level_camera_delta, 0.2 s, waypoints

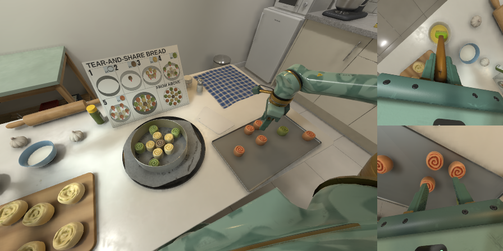R 321 458 383, -1 100 0, 40 0 92, 51. L -679 249 91, -24 96 14, 45 -2 89, 19. Base. Head -23 51. Camera 548, 0 78 63, 100 0 0

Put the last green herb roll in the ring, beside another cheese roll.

R551505500500519500500 L500500500500500500490 B500500500
